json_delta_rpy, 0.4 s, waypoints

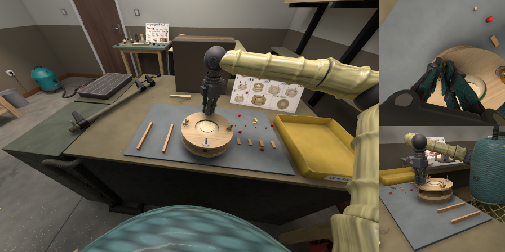R 654 -16 143, 1 1 -100, -86 -51 -1, 11. Camera 132 11 517, 72 10 -69, 13 -99 0

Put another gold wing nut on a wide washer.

{"arm": {"position": {"x": 0.3, "y": -0.2, "z": -0.1}, "rotation": {"roll": 0.0, "pitch": 0.7, "yaw": -47.6}, "grip": 0.05}}
